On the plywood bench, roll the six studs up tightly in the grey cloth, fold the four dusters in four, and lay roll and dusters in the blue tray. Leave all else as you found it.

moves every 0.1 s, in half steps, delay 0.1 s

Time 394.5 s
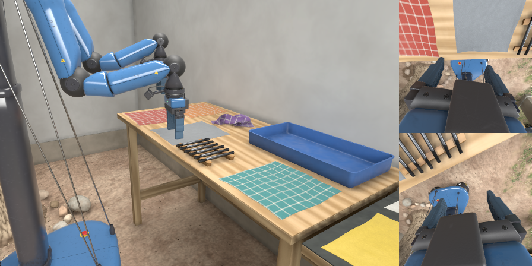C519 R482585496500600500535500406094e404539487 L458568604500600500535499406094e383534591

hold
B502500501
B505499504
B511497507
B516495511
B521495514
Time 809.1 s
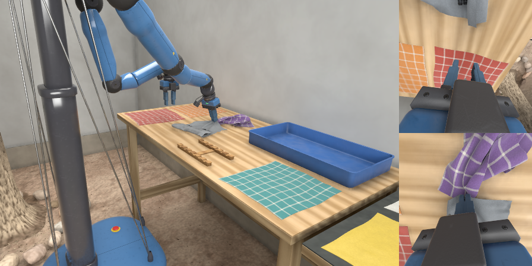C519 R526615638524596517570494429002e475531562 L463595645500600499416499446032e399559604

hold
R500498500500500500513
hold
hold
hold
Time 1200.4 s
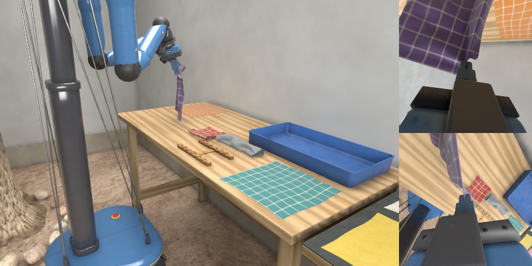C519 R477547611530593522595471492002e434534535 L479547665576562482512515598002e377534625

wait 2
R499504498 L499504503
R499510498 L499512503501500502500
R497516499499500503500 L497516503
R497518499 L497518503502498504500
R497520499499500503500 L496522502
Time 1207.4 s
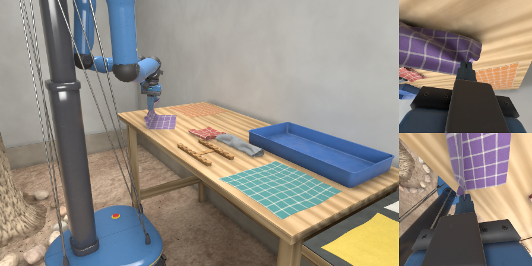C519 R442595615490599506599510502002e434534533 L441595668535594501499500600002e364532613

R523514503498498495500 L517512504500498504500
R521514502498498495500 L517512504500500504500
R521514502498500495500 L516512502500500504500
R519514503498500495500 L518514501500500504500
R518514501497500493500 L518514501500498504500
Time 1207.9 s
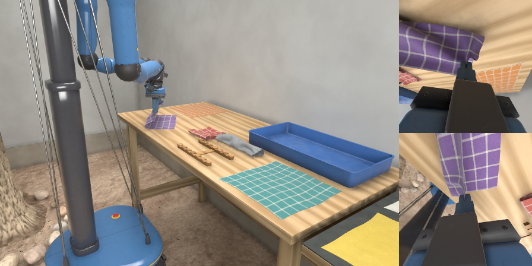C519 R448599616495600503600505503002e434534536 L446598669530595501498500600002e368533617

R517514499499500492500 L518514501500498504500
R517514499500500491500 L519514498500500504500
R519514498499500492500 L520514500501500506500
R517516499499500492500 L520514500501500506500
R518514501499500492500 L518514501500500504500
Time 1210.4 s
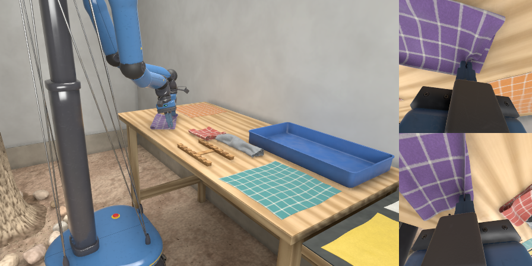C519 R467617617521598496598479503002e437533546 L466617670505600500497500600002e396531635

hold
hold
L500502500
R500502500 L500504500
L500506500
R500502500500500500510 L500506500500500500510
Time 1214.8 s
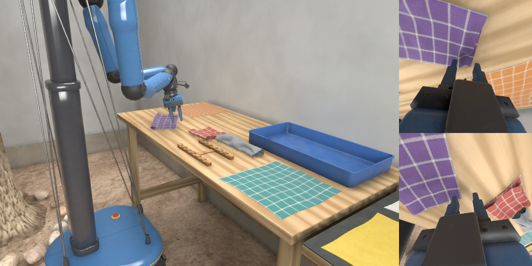C519 R476610617521598496598479503034e437554543 L466610675505600501498499600038e394552634

Re502540504 Le503540503
Re502540504 Le503540503
R500500500e502540505 Le505540502
Re503540507 Le506540504
Re503540507 Le506540504
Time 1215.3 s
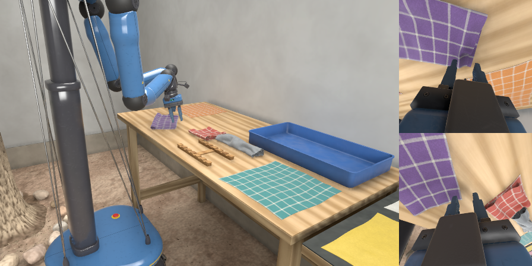C519 R476610617521598496598479503034e438565544 L465610675505600501498499600038e394563635

R500500500e503534507 L500500500e506534504
Re502528505 Le506526504
R500502500e502522505 L500502500e506522504
Re502518505 L500502500500498500500e505518502
Le503514503
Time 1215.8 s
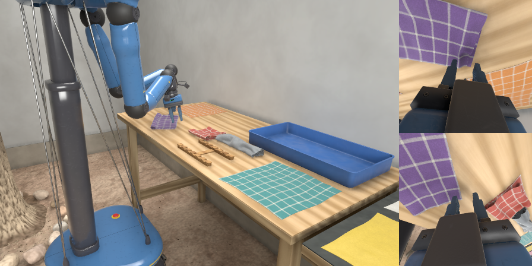C519 R476610617521598496598479503034e438574546 L466611675505600501498499600038e396572636

hold
hold
hold
hold
R502500504501498502500 L496500502500506500500
R502498505501494502500 L492498501500512500500
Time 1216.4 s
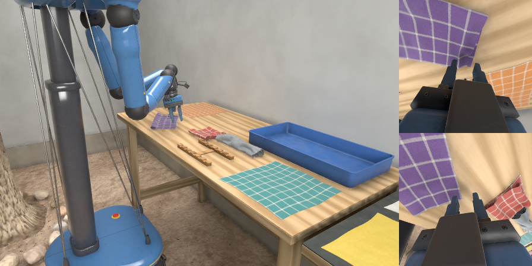C519 R476610617521598496598479503034e439576547 L465611675505600501497500600038e396574636

R502496510499492503500 L490496502501516497500
R503496512499492503500 L487498501501518497500
R503496512499492503500 L486498502502520499500
R504496514501490502500 L486496504502522499500
R505496515501488502500 L486496502502524499500
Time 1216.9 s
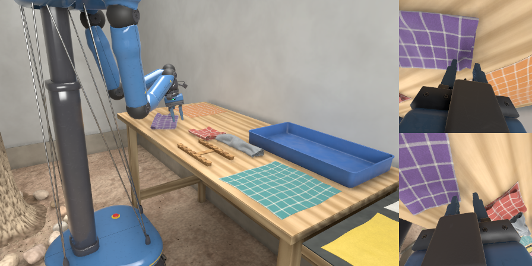C519 R477609619519598497598481510034e440575549 L463610675506600501513498599038e394574635

R505496515499488503500 L484496503501526497500
R505496515500486504500 L482494504501528497500
R505496517500486504500 L482494504502530499500
R506494519500486504500 L482496504502532499500
R504494520500486504500 L479496503502532499500
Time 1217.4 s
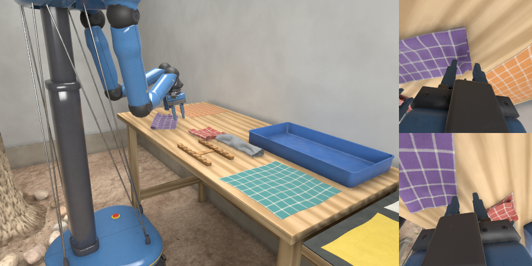C519 R478608624516599499596484522034e441574553 L458608676508600501538496593038e391575634

R504496520499484503500 L479496503504534498500
R504496520499484503500 L482496504504536498500
R503494523502484504500 L480494504504536498500
R503494523502482504500 L480494504504536498500
R505494522500482504500 L482496504504536498500
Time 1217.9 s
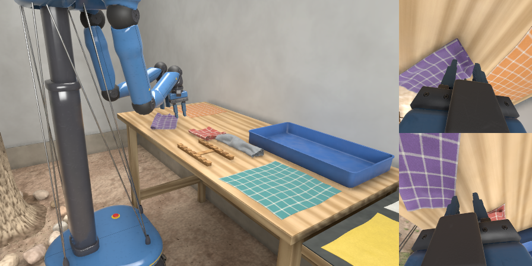C519 R479607630513599501592488536034e444573558 L453607677510600501566493575038e387576632

R505494522499484503500 L482496504504536498500
R503496523499484503500 L482496504504536498500
R502496523502482504500 L482496504504538498500
R503496521502482504500 L484496503504538498500
R503496521499482503500 L486496502504536500500
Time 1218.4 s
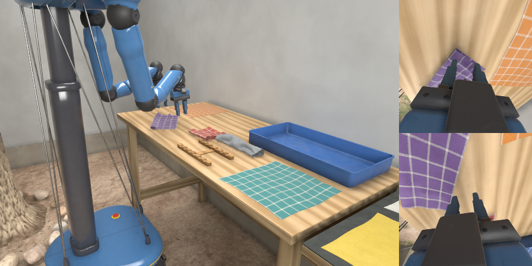C519 R480606636509600502585491551034e446571564 L448606678512599500588489547038e383577630

R501496522499484503500 L486496502504536500500
R501496522501484502500 L487496501504536498500
R501496522501484502500 L487498501504534498500
R499496522501484502500 L490498502504534500500
R498496521501484502500 L494498501504532500500
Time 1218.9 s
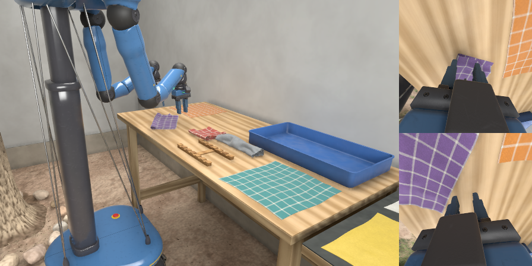C519 R481605642506600503576493565034e448569569 L444605679514599500598487513038e381577629

R499500518499484503500 L496498500504530500500
R497500519498486501500 L496498500504530500500
R495498518498486501500 L497500499504530500500
R494498516500486500500 L500500500503530501500
R495500518501486502500 L500500500503530501500
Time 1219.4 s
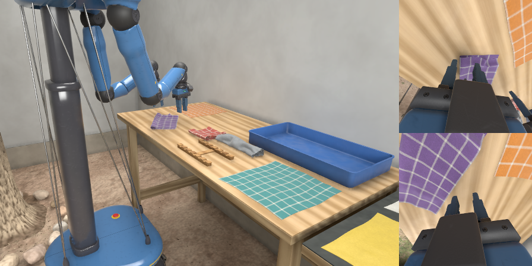C519 R480605647505600503567495574034e450566574 L443605679514599500598487486038e380577628

R495502519499486503500 L499502498504530500500
R494502520498486501500 L499502498504530500500
R494500520500486500500 L499502498503530503500
R494502520500484500500 L500502500503532503500
R492504521498484501500 L502502499504532500500
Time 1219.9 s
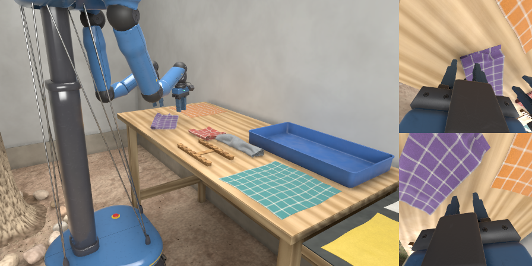C519 R478605653503600503555496583034e450564578 L443605679513599500589489455038e381577629

R490502522498484501503 L501502497504532500500
R492502521501484502500 L499504498503532503500
R493502523501486502500 L499504498503532503500
R492504521500486500500 L501504497503532503500
R490504522500484500500 L501504497503532503500
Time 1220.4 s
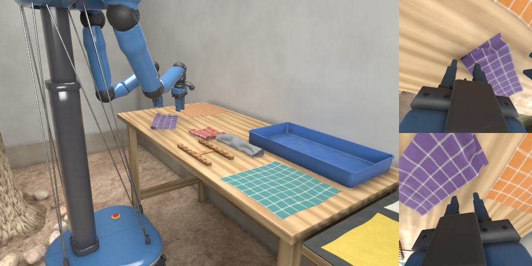C519 R476606659501600502542497591037e450560583 L443606679511599500570492429038e381577629

R490504522501484502500 L502504499503530503500
R490504522499486503500 L502504499503530503500
R492504521498486501500 L499504498503530503500
R492504521500486500500 L499504498502528504500
R491504519500486500500 L501504497501528502500
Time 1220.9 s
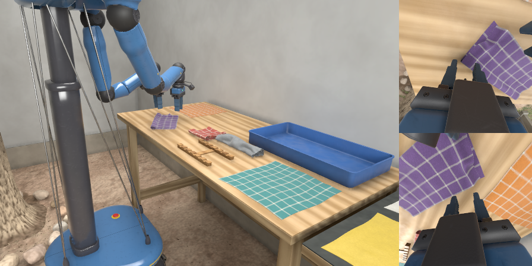C519 R474607665500600501528499596037e451557588 L443608678508600501546497411038e381577629

R491502519501486502500 L501504497503528501500
R491504519501488502500 L501504497502526504500
R491504519500488500503 L501504497502524504500
R492504517500488500500 L502504499501522502500
R494502516500490500500 L500504500501522502500
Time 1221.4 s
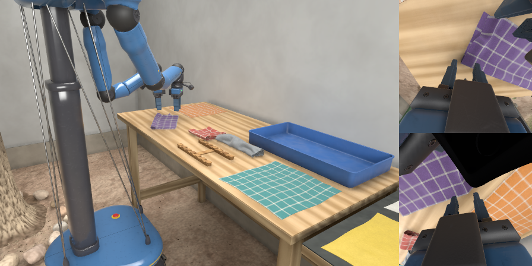C519 R471609670499600501516499599037e450553593 L443609677506600500522499403038e382577629

R493504514500492500500 L501504497501520502500
R493504514500492500500 L501504497501518502500
R494502511501492502500 L501502497501516502500
R494502511501492502500 L501502497501514502500
R495502509500494500500 L499502498501512502500
